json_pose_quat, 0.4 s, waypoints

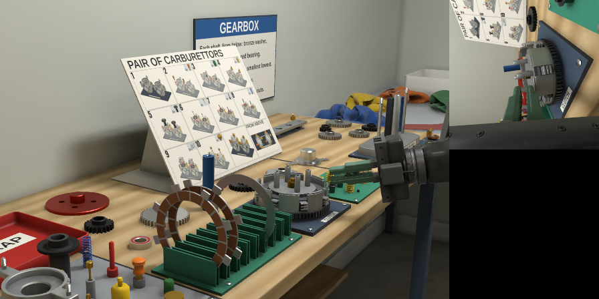R 376 -340 74, 93 -31 -20, -19 6 -98, 7. Base. Camera 713 662 394, -13 -96 -26, -99 13 1
{"arm": {"position": [0.376, -0.340, 0.074], "rotation": [0.370, -0.454, 0.629, -0.512], "gripper": 0.007}, "base": [0.000, 0.000, 0.000]}

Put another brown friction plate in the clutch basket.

{"arm": {"position": [0.377, -0.338, 0.086], "rotation": [0.368, -0.456, 0.630, -0.510], "gripper": 0.008}}
